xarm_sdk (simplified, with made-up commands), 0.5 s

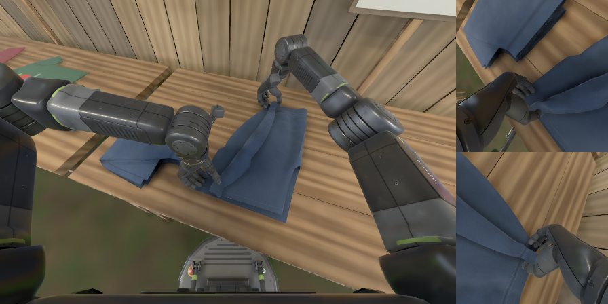R 680 -188 838, -7 -45 -89, 48 77 -43, 43, tips 15 18 124, 21 75 125, 4 76 125, -12 76 121, -28 78 109. L 339 54 838, -23 -44 -87, -40 -77 50, 43, tips 15 -18 124, 21 -75 125, 4 -76 125, -12 -75 122, -28 -78 109. Base. Head 0 47. Camera 147 0 1263, 56 0 -83, 0 -100 0
right.set_servo_cartesian([680.3, -188.0, 838.0, -154.5, 9.1, 152.3])
right.set_gripper_position(379)
right.move_thumb(14.7, 17.6, 124.1)
right.move_index(21.1, 75.0, 125.2)
right.move_middle(4.1, 75.7, 125.4)
right.move_ring(-12.3, 75.9, 121.2)
right.move_little(-27.8, 77.5, 108.8)
left.set_servo_cartesian([338.7, 53.9, 837.6, 150.0, 0.1, -27.5])
left.set_gripper_position(377)
left.move_thumb(14.8, -18.1, 124.3)
left.move_index(20.9, -75.5, 125.0)
left.move_middle(4.1, -75.7, 125.4)
left.move_ring(-12.4, -75.5, 121.8)
left.move_little(-27.7, -77.7, 109.3)
base.move(0.0, 0.0, 0.0)
head.move(-0.1, 47.1)

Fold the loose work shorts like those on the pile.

right.set_servo_cartesian([685.9, -171.9, 839.2, -159.1, 9.2, 151.6])
right.set_gripper_position(376)
right.move_thumb(14.7, 17.8, 124.1)
right.move_index(21.1, 75.0, 125.1)
right.move_middle(4.3, 76.3, 125.5)
right.move_ring(-12.2, 76.0, 121.1)
right.move_little(-28.1, 77.0, 109.4)
left.set_servo_cartesian([344.0, 69.7, 838.9, 155.7, 0.0, -27.5])
left.set_gripper_position(373)
left.move_thumb(14.7, -18.4, 124.4)
left.move_index(20.7, -76.1, 125.2)
left.move_middle(4.0, -75.8, 125.1)
left.move_ring(-12.3, -75.5, 121.8)
left.move_little(-27.6, -77.7, 109.3)
base.move(0.1, 0.0, 0.0)
head.move(0.0, 47.1)
